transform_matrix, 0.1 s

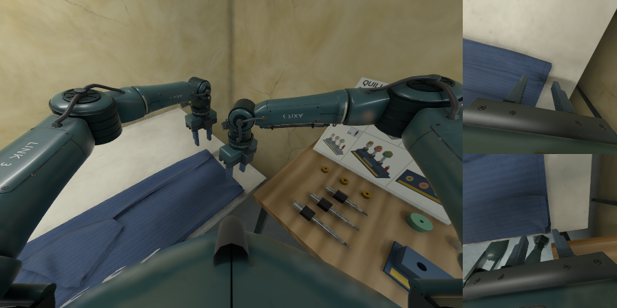R 422 -15 900, -6 6 -100, 66 -74 -9, 49. L 598 117 890, -6 6 -100, 67 -74 -8, 49. Base. Head 0 46. Camera 110 0 1307, 70 0 -72, 0 -100 0
right matrix: 0.744 0.665 -0.064 0.422 0.668 -0.742 0.062 -0.015 -0.006 -0.089 -0.996 0.900; gripper: 0.049
left matrix: 0.745 0.665 -0.057 0.598 0.667 -0.742 0.062 0.117 -0.001 -0.084 -0.996 0.890; gripper: 0.049
base: 0.000 0.000 0.000
head: 0.001 0.799

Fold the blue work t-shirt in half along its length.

right matrix: 0.756 0.651 -0.071 0.425 0.655 -0.752 0.072 -0.017 -0.007 -0.101 -0.995 0.885
left matrix: 0.750 0.658 -0.065 0.600 0.661 -0.747 0.071 0.113 -0.002 -0.096 -0.995 0.878
head: 0.001 0.797
